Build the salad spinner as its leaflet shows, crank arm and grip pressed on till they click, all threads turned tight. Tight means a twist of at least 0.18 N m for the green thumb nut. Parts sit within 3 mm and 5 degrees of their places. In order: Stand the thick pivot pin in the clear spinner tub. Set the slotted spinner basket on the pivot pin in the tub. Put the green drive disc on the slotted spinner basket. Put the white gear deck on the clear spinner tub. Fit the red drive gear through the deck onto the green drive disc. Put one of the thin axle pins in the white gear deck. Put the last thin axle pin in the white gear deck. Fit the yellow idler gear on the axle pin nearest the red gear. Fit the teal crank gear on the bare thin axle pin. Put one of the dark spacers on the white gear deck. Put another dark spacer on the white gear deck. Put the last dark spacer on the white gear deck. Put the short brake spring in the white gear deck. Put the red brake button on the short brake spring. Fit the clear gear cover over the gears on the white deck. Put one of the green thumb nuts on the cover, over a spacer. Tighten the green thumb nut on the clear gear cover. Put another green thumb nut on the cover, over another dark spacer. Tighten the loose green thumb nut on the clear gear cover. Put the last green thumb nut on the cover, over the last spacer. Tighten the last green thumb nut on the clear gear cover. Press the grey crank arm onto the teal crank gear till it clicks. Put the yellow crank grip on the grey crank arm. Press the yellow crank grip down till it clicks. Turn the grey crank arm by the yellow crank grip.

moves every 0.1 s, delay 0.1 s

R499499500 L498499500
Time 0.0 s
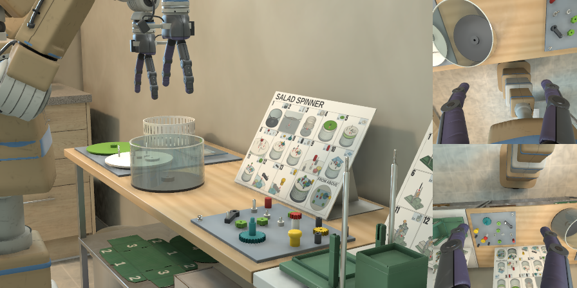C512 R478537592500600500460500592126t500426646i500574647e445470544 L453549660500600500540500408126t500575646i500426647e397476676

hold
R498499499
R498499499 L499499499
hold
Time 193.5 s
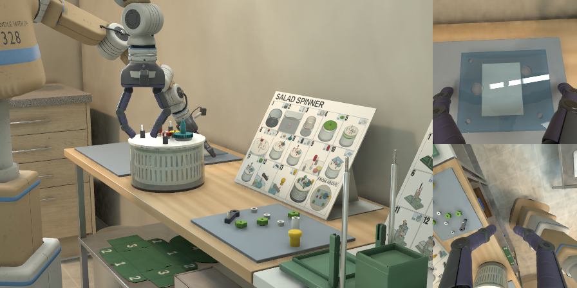C512 R460561580497600500401497489030t500477646i500523647e420472550 L486620789541588523549500413126t500595632i500405633e416521755

hold
Lt500495504i500505503
hold
Lt500495504i500505504
Lt500496503i500504503
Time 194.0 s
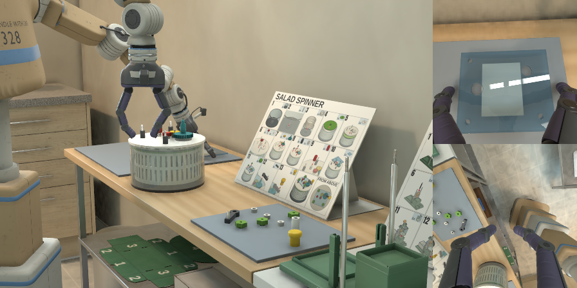C512 R460561580497600500401497489030t500477646i500523647e420472550 L486620789541588523549500413126t500591635i500409635e416521755

Lt500496503i500505504
Lt500496503i500507504
Lt500496503i500506504
Lt500496503i500506504
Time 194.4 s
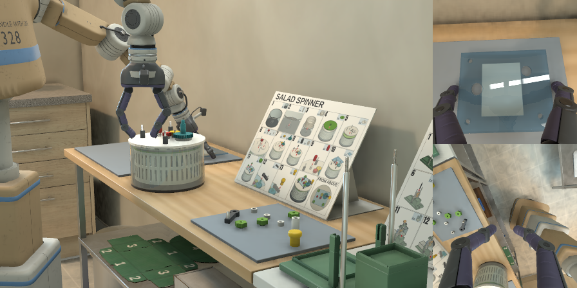C512 R460561580497600500401497489030t500477646i500523647e420472550 L486620790541588523549500413126t500587638i500414639e416521755

Lt500499501i500499500
Lt500494503i500512505
Lt500485506i500526509
Lt500478508i500537510
L498494499
L498487498t500478508i500536510
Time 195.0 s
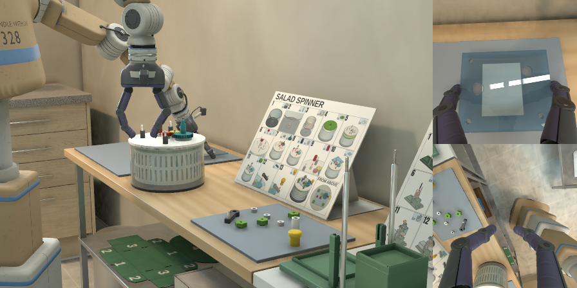C512 R460561580497600500401497489030t500477646i500523647e420472550 L486619790541588523549500413126t500584640i500418641e416521755

L498481499
L497479499
L498482499
hold
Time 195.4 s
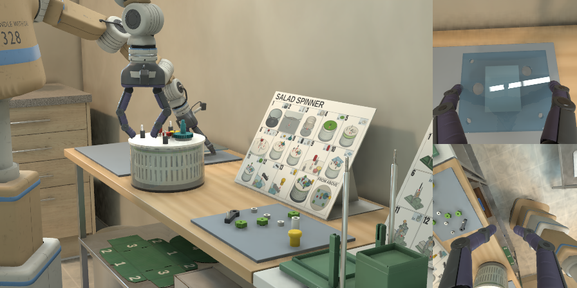C512 R460561581497600500401497489030t500477646i500523647e420472550 L485613789541588523549500413126t500584640i500418641e415513761

hold
hold
hold
hold
L498496498
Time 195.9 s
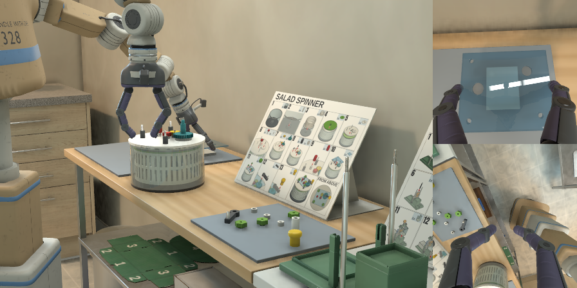C512 R460561581497600500401497489030t500477646i500523647e420472550 L486612789541588523549500413126t500584640i500418641e415513761

hold
L499497498
hold
hold
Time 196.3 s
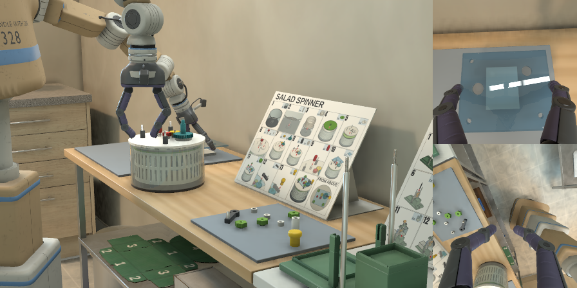C512 R460561580497600500401497489030t500477646i500523647e420472550 L486612789541588523549500413126t500584640i500418641e415513761

hold
L496486486500499500500
L493474472
L491462459500498500500
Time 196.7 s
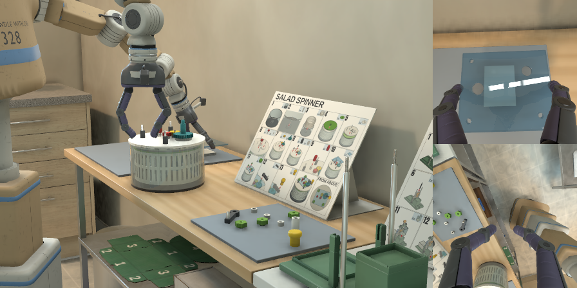C512 R460561581497600500401497489030t500477646i500523647e420472550 L485607784541588523549500413126t500584640i500418641e413507765

L490456453500497500500
L490452448500497500500
L490453448500497500500
L490452447500497501500
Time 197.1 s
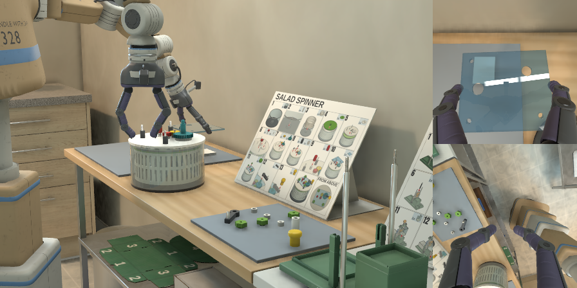C512 R460561580497600500401497489030t500477646i500523647e420472550 L481589763541588525553499415126t500584640i500418641e412496768

L490454447500497501500
L488457443500497501500e523478475
L486463441501497501500e528475467
L483472437501497501500e533469455
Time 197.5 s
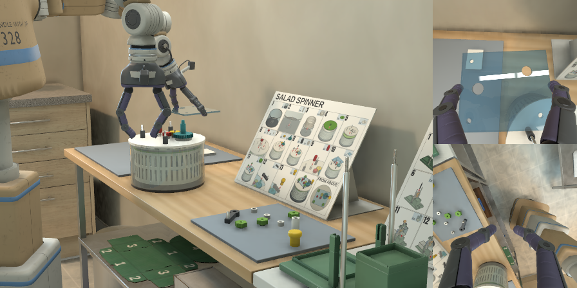C512 R460561580497600500401497489030t500477646i500523647e420472550 L477572741540588526556499417126t500584640i500418641e420487760

L479480435501497501500e533465444
L477488435500497500500e529463434
L475494437500496500500e524471428
L478501448e517486436
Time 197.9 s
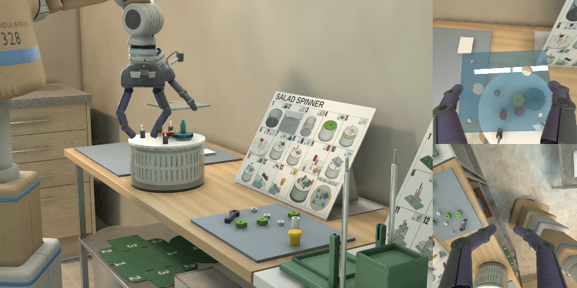C512 R460561580497600500401497489030t500477646i500523647e420472550 L468567714539588528560499420126t500584640i500418641e432473735

L483507463501498501500e510496451
L489512478e506503468
L494514489
L497516497
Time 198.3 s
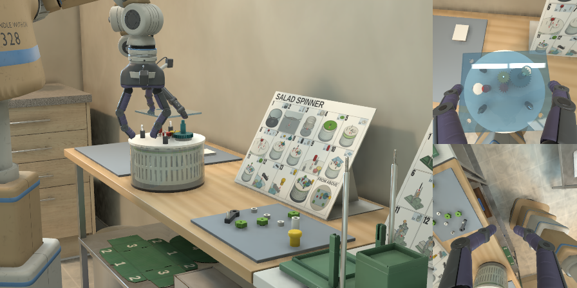C512 R460561580497600500401497489030t500477646i500523647e420472550 L464572703538588530561500421126t500584640i500418641e435474720

L498515500
L499508500
L499502500
hold
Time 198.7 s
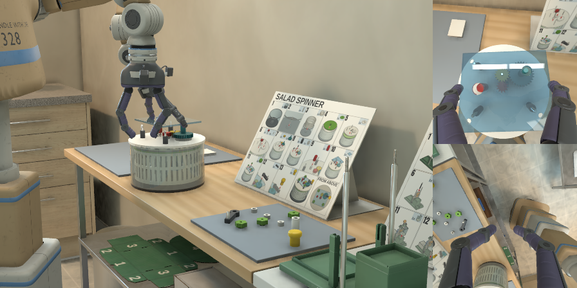C512 R460561580497600500401497489030t500477646i500523647e420472550 L464577703538588529561500421126t500584640i500418641e436477719

hold
hold
hold
L499499501
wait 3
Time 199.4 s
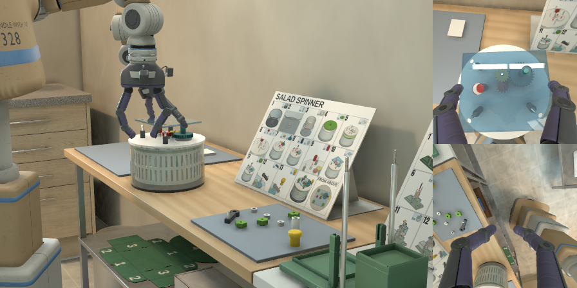C512 R460561580497600500401497489030t500477646i500523647e420472550 L464577703538588529561500421126t500584640i500418641e436477719

L498499501
L498499502499499500500
L498503502
L498505501
L498504500
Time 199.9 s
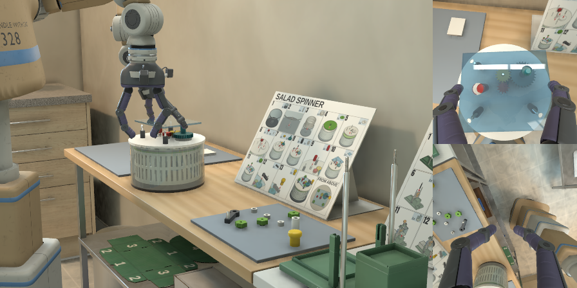C512 R460561580497600500401497489030t500477646i500523647e420472550 L463578704537588529562499421126t500584640i500418641e436479720

hold
hold
L499497500499500502500
L499493500498500504500
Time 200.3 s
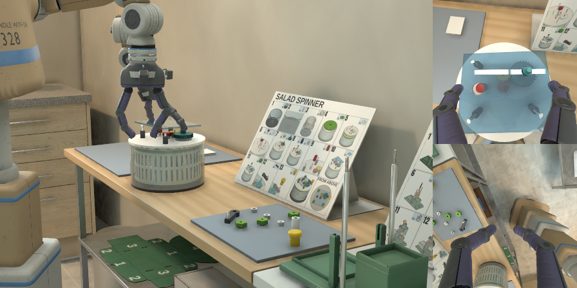C512 R460561580497600500401497489030t500477646i500523647e420472550 L463579704537589528562499422126t500584640i500418641e436479721

L499492500496500506500
L499493500495500507500
hold
hold
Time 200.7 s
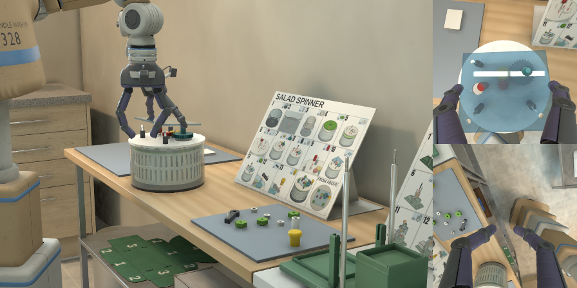C512 R460561580497600500401497489030t500477646i500523647e420472550 L463577704530593523562500421126t500584640i500418641e434476726

hold
L498498500503500496500
L498498500506500493500
L499498499504500494500
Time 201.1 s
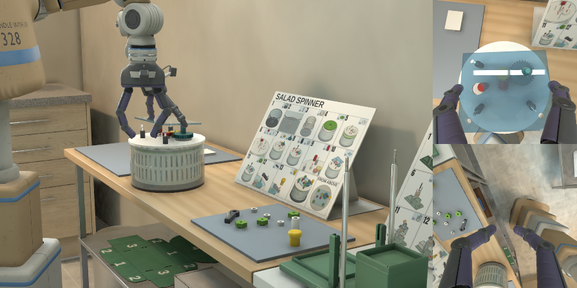C512 R460561580497600500401497489030t500477646i500523647e420472550 L463577704533591526562500421126t500584640i500418641e435476725

hold
hold
hold
L499499502501501499500
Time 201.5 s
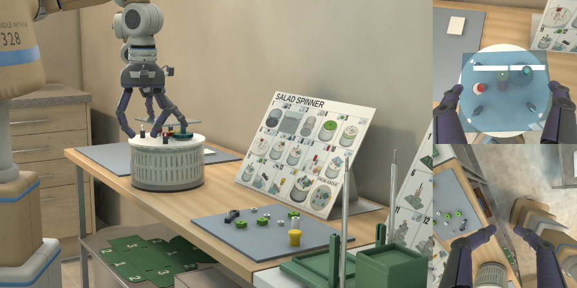C512 R460561580497600500401497489030t500477646i500523647e420472550 L464577704536589528562500422126t500584640i500418641e435477721

L499501502
L498504501501500499500
L498506500
L498504500
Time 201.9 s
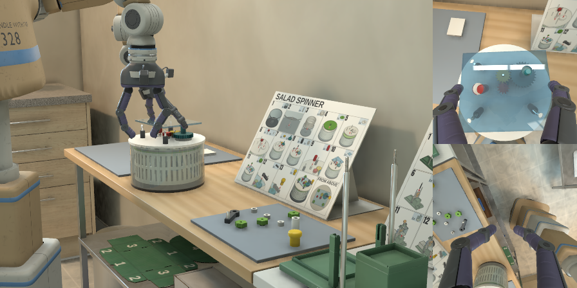C512 R460561580497600500401497489030t500477646i500523647e420472550 L464578704537588529562500421126t500584640i500418641e436479720

hold
hold
L499498500499500502500
L499495500498500503500
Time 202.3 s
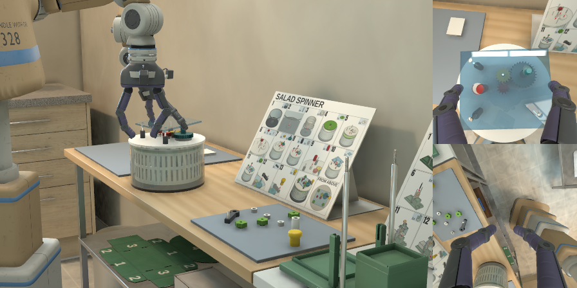C512 R460561580497600500401497489030t500477646i500523647e420472550 L464578704537589528562500421126t500584640i500418641e436479721

L499494500496500505500
L499493500495500506500
L499495499496500504500
hold
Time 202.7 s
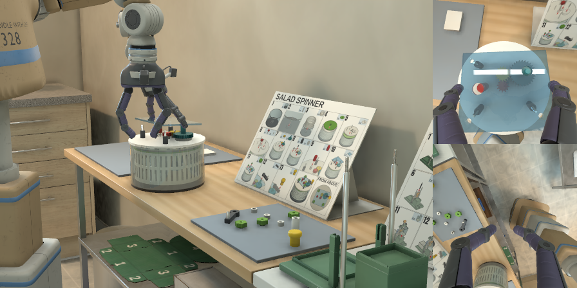C512 R460561580497600500401497489030t500477646i500523647e420472550 L464577704531592523562499421126t500584640i500418641e435477726

hold
L498498500504499496500
L498498501506499493500
L498498500505500495500
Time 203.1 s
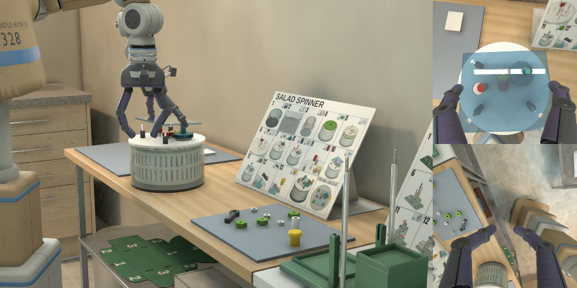C512 R460561580497600500401497489030t500477646i500523647e420472550 L464577704535590527562500422126t500584640i500418641e435477722

hold
hold
hold
L499499500
L499500500500501499500
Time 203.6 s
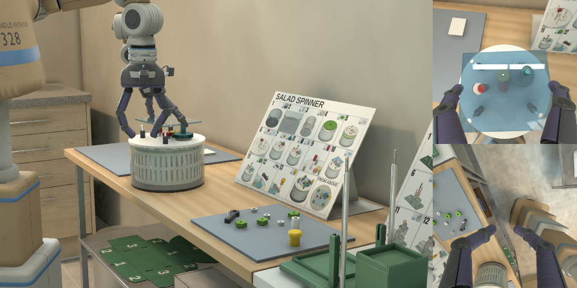C512 R460561580497600500401497489030t500477646i500523647e420472550 L464577704536589529562500422126t500584640i500418641e435477721

L499504500
L498506500
L498504500
hold
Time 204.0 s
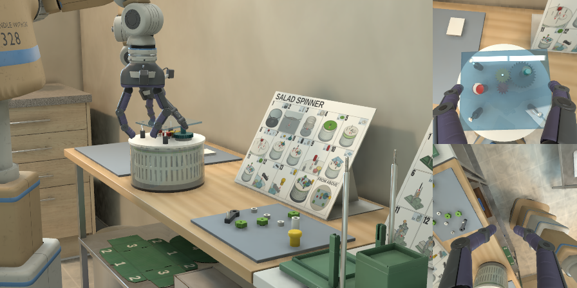C512 R460561580497600500401497489030t500477646i500523647e420472550 L464579704537588529561500421126t500584640i500418641e436479720

hold
L499498501499500502500
L499495500498500503500
L499494500496499505500
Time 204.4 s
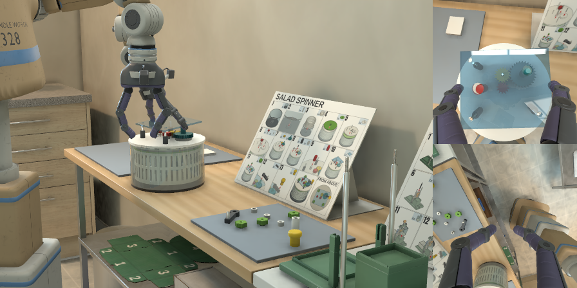C512 R460561580497600500401497489030t500477646i500523647e420472550 L464578704535589527561500421126t500584640i500418641e435478722

L498494501495499506500
L498495500496500505500
hold
L499498500
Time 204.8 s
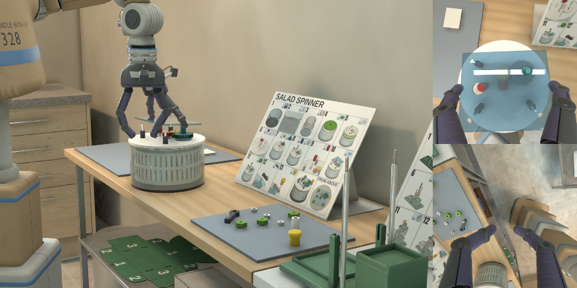C512 R460561580497600500401497489030t500477646i500523647e420472550 L464577704529593523562500421126t500584640i500418641e434477726

hold
L499498500501500499500
L498498501504499496500
L498498501506499493500e503500479
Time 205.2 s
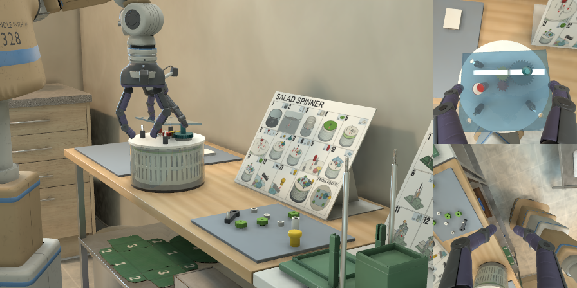C512 R460561580497600500401497489030t500477646i500523647e420472550 L464577704531592525562500422126t500584640i500418641e435477725

L499498500505500494500
L499498499
hold
hold
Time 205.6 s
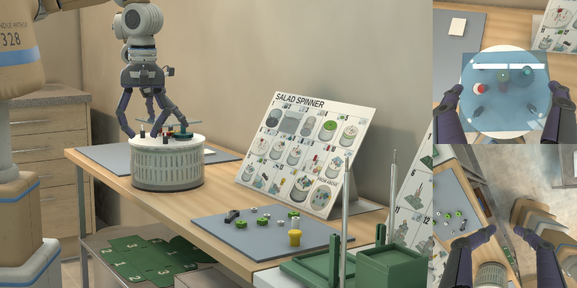C512 R460561580497600500401497489030t500477646i500523647e420472550 L464577704536589529562501422126t500584640i500418641e435477720

hold
L498500500500501499500
L498504500
L498506500
L499504500
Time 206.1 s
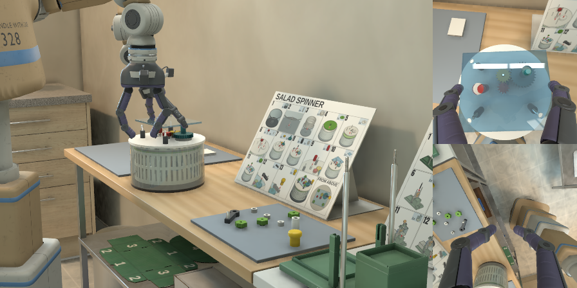C512 R460561580497600500401497489030t500477646i500523647e420472550 L464578704537588529562500421126t500584640i500418641e436478720

Lt500477508i500534509
hold
hold
L499498500499500502500
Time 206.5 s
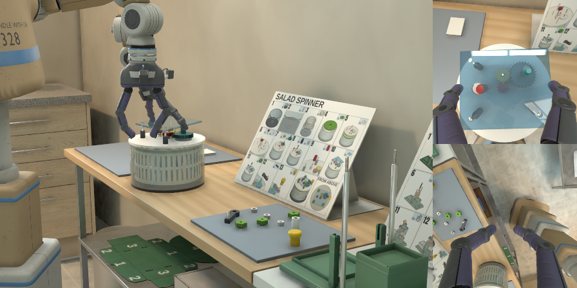C512 R460561580497600500401497489030t500477646i500523647e420472550 L464579704537588529562500421126t500584640i500418641e436478720

L499495500497500503500
L499494500496500505500
L499494500495500506500
L499495500
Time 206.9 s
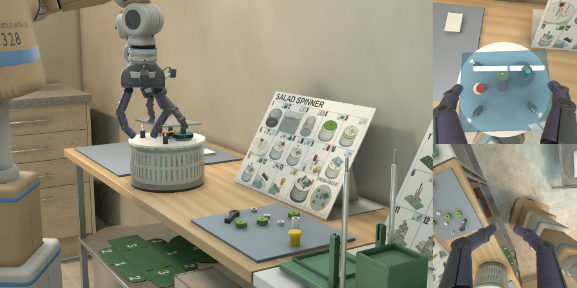C512 R460561580497600500401497489030t500477646i500523647e420472550 L464577704531592524562500421126t500583640i500418641e435476725

hold
hold
hold
L498498500503500497500
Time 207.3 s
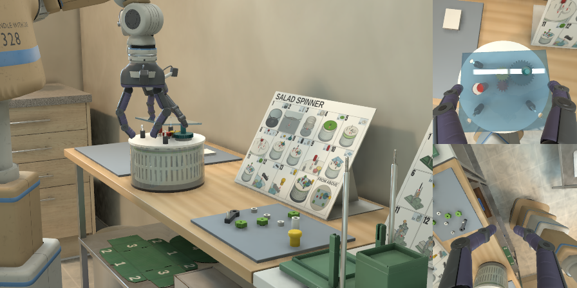C512 R460561580497600500401497489030t500477646i500523647e420472550 L464577704530592523562500421126t500583640i500418641e434476726

L498498500505499493500
L498498499504499494500
hold
L498498500501500500500
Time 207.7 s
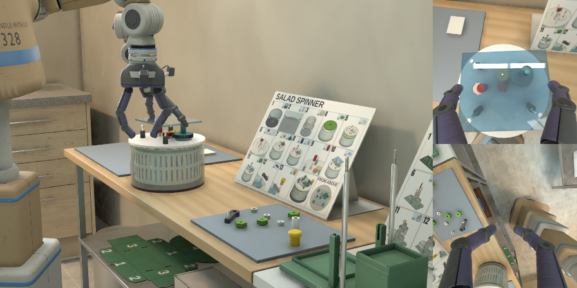C512 R460561580497600500401497489030t500477646i500523647e420472550 L464577703536589528562499422126t500583640i500418641e435477721

hold
L499499501
hold
hold
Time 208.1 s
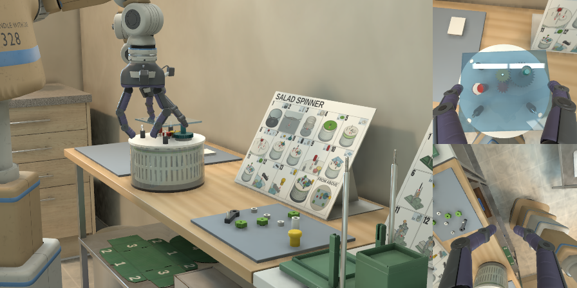C512 R460561580497600500401497489030t500477646i500523647e420472550 L464577704536589528562500422126t500583640i500418641e435477721

L498499500500501500500
L498500501
L499503501
L499506500
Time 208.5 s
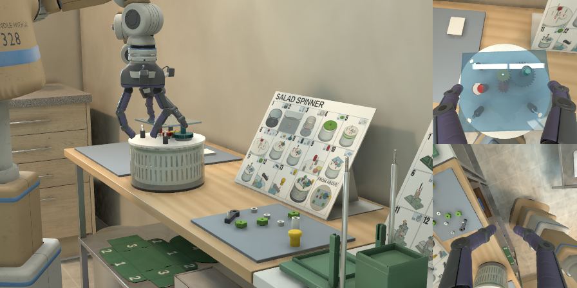C512 R460561580497600500401497489030t500477646i500523647e420472550 L464578704536589528562500421126t500583640i500418641e435477721

L499504500
L498501500
hold
L498501500500500500500
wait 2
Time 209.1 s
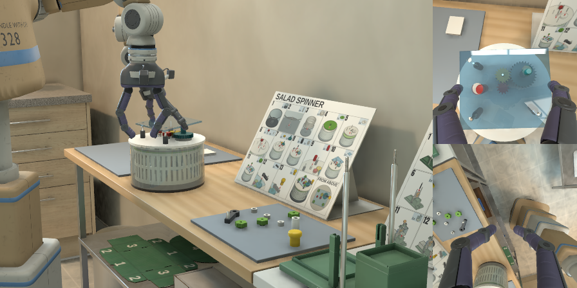C512 R460561580497600500401497489030t500477646i500523647e420472550 L464579704537589528562500421126t500583640i500417641e436478721

L498498500499500502500
L499495500498500503500
L499494500496500505500
L499494500495500506500
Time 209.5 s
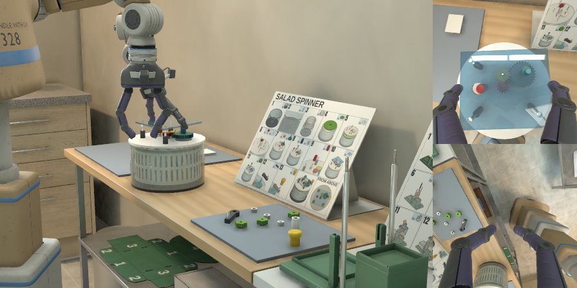C512 R460561580497600500401497489030t500477646i500523647e420472550 L464578704533591525561500421126t500583640i500418641e435477724

L499495500496500504500
hold
hold
hold
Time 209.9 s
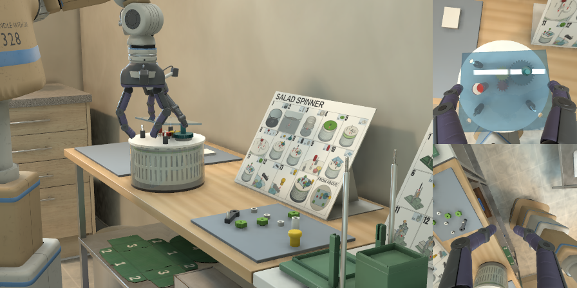C512 R460561580497600500401497489030t500477646i500523647e420472550 L464577704529593522561499421126t500583640i500418641e434476727

L497499499504499496500
L496500499507499493500
L497499498505500494500t500479508i500536510
L498498499502500497500
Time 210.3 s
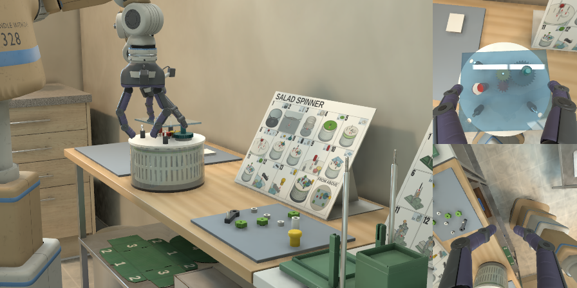C512 R460561580497600500401497489030t500477646i500523647e420472550 L463577703535589528562500422126t500583640i500418641e435477721

hold
hold
L499499500
L499500500
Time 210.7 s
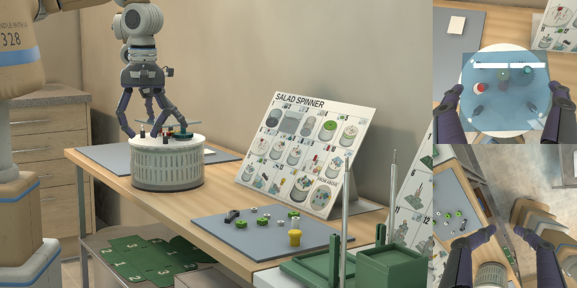C512 R460561580497600500401497489030t500477646i500523647e420472550 L463577703536589528562500422126t500584640i500418642e435477721

L499503500
L499504501
L498503500
L498500500t500477508i500534509
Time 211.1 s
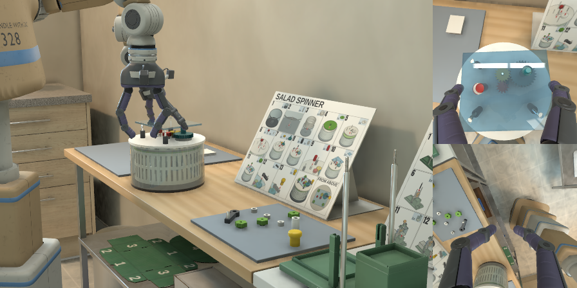C512 R460561580497600500401497489030t500477646i500523647e420472550 L464579704536589528562500422126t500584640i500419642e436479720

hold
hold
L499499501500501500500
L499501501
L499504501
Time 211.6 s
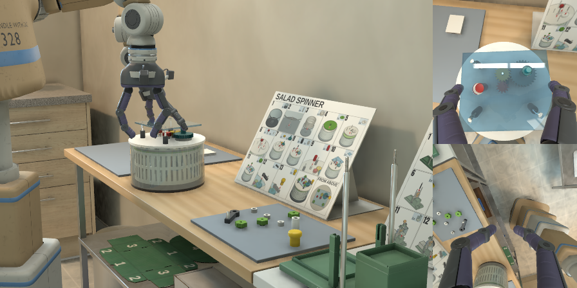C512 R460561580497600500401497489030t500477646i500523647e420472550 L464579704536589528562500421126t500584640i500418641e436479721

L499506500
hold
L498500500
hold
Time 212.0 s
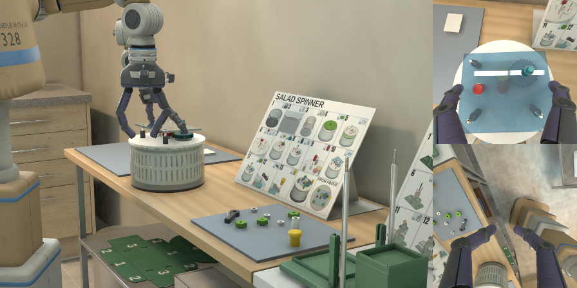C512 R460561580497600500401497489030t500477646i500523647e420472550 L464581704536589528561500421126t500584640i500418641e436481721

hold
L499501500
L499504500
L499505500
